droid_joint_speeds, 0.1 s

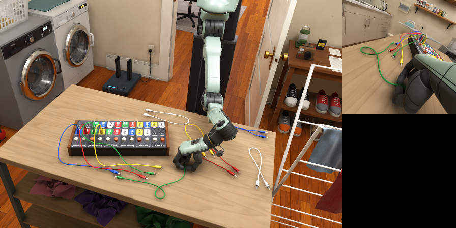R joints -19 41 71 -48 -105 90, 756 61 0, 22 -10 -97, 11 -99 13, 0, tips 22 42 128, 26 66 131, 8 54 75, -14 53 67. Torso joints 535. Base. Camera 1662 220 993, -77 -20 -60, -30 95 6

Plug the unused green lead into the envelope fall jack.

[0.00, 0.00, -0.01, 0.00, 0.00, 0.00, 1.00, 0.000, 0.000, 0.000, 0.000, 0.000, 0.000, 0.000, 0.000, 0.000, 0.000, 0.000, 0.000, 0.000, 0.000, 0.000, 0.00]
